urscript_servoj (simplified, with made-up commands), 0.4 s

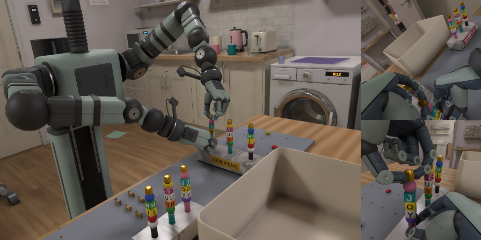R joints 89 24 79 98 22 23 -17, 540 101 67, -6 74 -67, 100 8 0, 1, tips 14 28 104, 13 48 105, 5 36 56, -8 35 50. L joints 137 31 38 107 24 -7 -24, 542 108 141, -8 -25 -96, -96 29 1, 3, tips 14 -27 90, 19 -47 91, 6 -38 53, -8 -35 47. Torso joints 642. Base. Camera 1003 -509 410, -65 69 -32, 74 67 -8
right: servoj([1.5462, 0.4134, 1.3793, 1.7106, 0.3923, 0.3989, -0.2979])
right: rq_move(251)
right: set_thumb([0.014, 0.028, 0.104])
right: set_index([0.013, 0.048, 0.105])
right: set_middle([0.005, 0.036, 0.056])
right: set_ring([-0.008, 0.035, 0.050])
left: servoj([2.3919, 0.5464, 0.6717, 1.8618, 0.4163, -0.1229, -0.4173])
left: rq_move(247)
left: set_thumb([0.014, -0.027, 0.090])
left: set_index([0.019, -0.047, 0.091])
left: set_middle([0.006, -0.038, 0.053])
left: set_ring([-0.008, -0.035, 0.047])
set_torso([0.642])
set_base([0.000, 0.000, 0.0000])

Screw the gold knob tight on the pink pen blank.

right: servoj([1.5457, 0.4108, 1.3792, 1.7099, 0.3921, 0.4001, -0.2975])
right: rq_move(255)
right: set_thumb([0.015, 0.037, 0.102])
right: set_index([0.014, 0.040, 0.102])
right: set_middle([0.005, 0.037, 0.054])
right: set_ring([-0.008, 0.036, 0.048])
left: servoj([2.2766, 0.5174, 0.6250, 1.5682, 0.1668, -0.6579, -0.9599])
left: rq_move(255)
left: set_thumb([0.017, -0.036, 0.086])
left: set_index([0.018, -0.038, 0.087])
set_base([0.000, 0.000, 0.0002])
